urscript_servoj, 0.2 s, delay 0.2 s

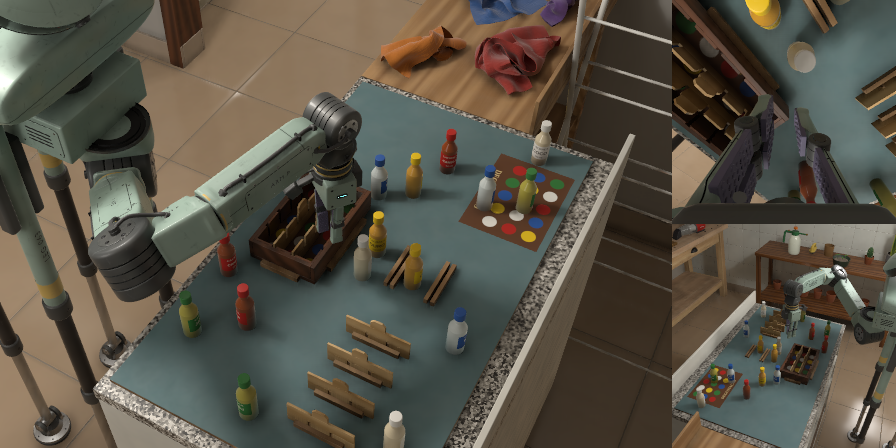R joints 51 111 -70 118 118 -96 22, 595 98 142, -1 1 -100, 77 -63 -1, 20. Torso joints 613. Base. Camera 1096 -781 1273, -33 58 -74, 87 49 0
servoj([0.8817, 1.9392, -1.2263, 2.0634, 2.0674, -1.6735, 0.3905])
rq_move(213)
set_torso([0.613])
set_base([0.000, 0.000, 0.0000])

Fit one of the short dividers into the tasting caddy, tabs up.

servoj([0.9095, 1.9663, -1.3037, 1.9335, 2.0357, -1.6610, 0.5235])
